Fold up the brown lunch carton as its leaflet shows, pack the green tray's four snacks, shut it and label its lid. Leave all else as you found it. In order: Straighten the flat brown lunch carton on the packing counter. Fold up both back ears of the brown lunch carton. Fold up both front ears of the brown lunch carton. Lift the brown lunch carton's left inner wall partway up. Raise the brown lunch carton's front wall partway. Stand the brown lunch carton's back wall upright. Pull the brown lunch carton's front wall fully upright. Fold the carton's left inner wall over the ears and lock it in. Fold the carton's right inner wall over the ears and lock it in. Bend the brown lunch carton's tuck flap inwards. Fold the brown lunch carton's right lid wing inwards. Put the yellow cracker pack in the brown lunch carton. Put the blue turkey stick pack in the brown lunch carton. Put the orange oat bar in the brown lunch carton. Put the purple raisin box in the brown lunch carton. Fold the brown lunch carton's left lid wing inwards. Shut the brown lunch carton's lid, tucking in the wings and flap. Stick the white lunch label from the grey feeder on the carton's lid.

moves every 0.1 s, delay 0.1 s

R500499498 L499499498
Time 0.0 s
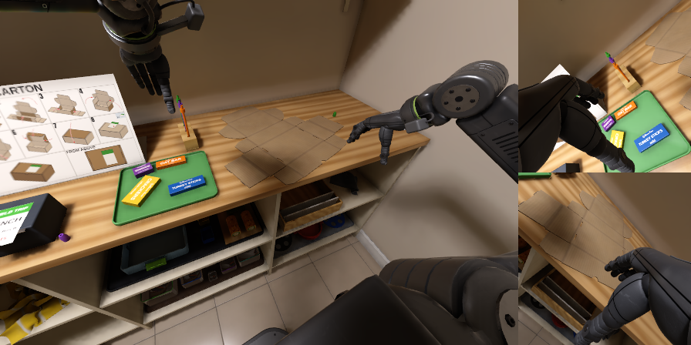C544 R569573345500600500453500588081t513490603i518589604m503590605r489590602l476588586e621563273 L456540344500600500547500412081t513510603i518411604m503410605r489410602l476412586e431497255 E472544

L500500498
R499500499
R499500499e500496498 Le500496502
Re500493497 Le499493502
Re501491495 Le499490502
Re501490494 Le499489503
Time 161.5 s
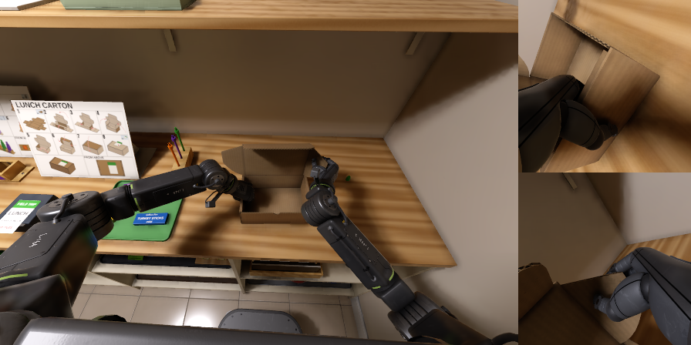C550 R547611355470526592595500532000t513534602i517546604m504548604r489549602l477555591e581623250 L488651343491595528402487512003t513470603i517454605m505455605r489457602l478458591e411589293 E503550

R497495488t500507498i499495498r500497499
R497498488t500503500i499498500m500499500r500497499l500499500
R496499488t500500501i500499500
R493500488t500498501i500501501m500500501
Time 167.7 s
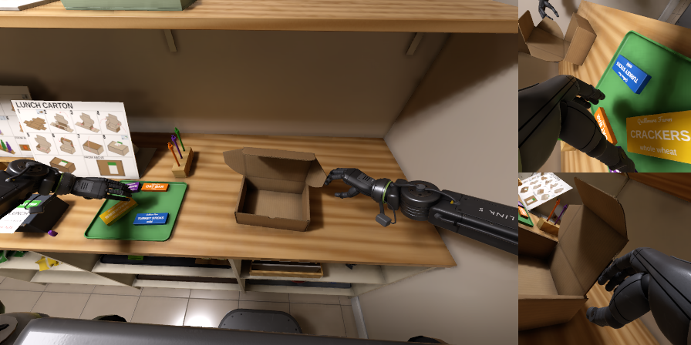C550 R559619333464589528438455565032t512517604i518562606m503562606r490562602l477564592e629559253 L376637336505594534400504504081t513510603i518413605m504411606r489409602l477413586e379570262 E503550

R505504498501484483500
R506504497501484483500
R505504497501483483500e495487516
R504504497501483483500e495490513 L501500499500500500500
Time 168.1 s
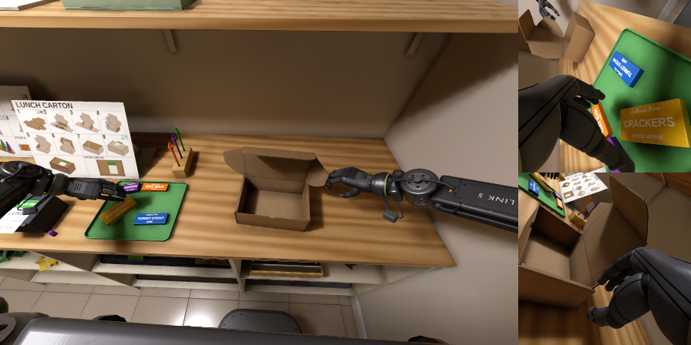C550 R561621333478595524419469549032t512517604i518562606m503562606r490562602l477564592e627552259 L375638336504594534400503504081t513510603i518413605m504411606r489409602l477413586e379570263 E503550

R504504498501484483500e495496512 Le501498502
R504504498501484483500e496500511
R503504498501484483500m501500500e495500512
R503504497501484484500
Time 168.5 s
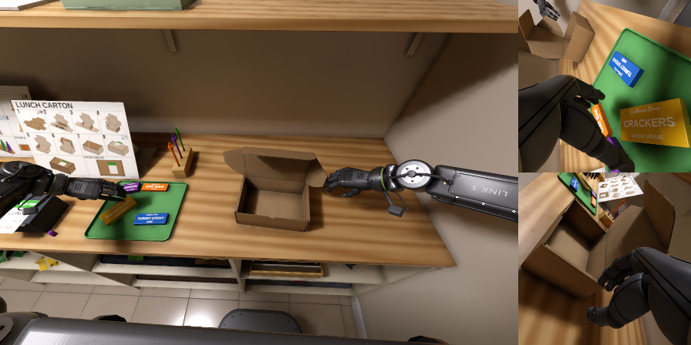C550 R562623332494597522406487531032t512517604i518562606m503562606r490562602l477564592e626551263 L375638336504594534400503504081t513510603i518413605m504411606r489409602l477413586e379570263 E503550

R503504497501484484500
R504504497502484484500
R504504497502484483500e493499514
R503504497501485484500e494499512
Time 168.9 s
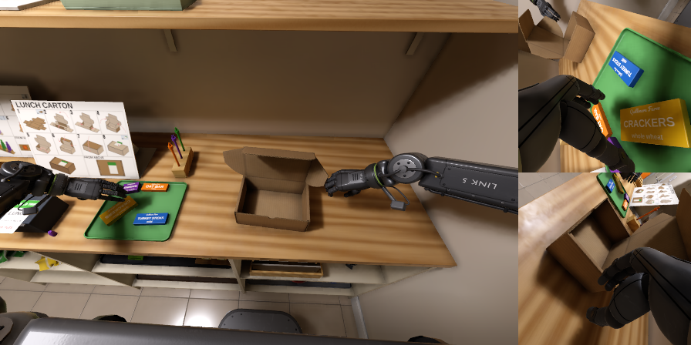C550 R564625332508597524401506512032t512517604i518562606m504562606r490562602l477564592e624549267 L375638336504594534400503504081t513510603i518413605m504411606r489409602l477413586e379570263 E503550

R502503497501489489500e495499509
hold
hold
hold
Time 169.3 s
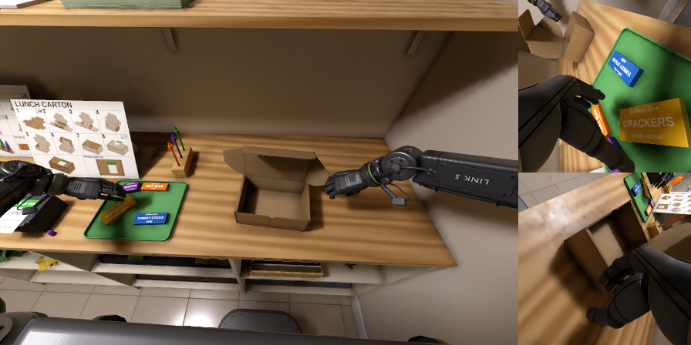C550 R565625331515595526401515502032t512517604i518562606m504562606r490562602l477564592e623548269 L375637336504594534400503504081t513510603i518413605m504411606r489409602l477413586e379569263 E503550

hold
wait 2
R501500499 L501498498
hold
hold
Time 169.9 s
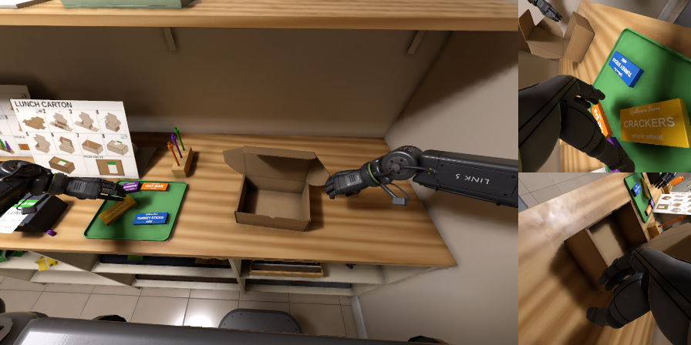C550 R565625331515595526401515502032t512517604i518562606m504562606r490562602l477564592e623548269 L375637336504594534400503504081t513510603i518413605m504411606r489409602l477413586e379569262 E503550

hold
R501500499 L502510497500506501500
L502522495500512502500
R501500499 L503530494500516502500
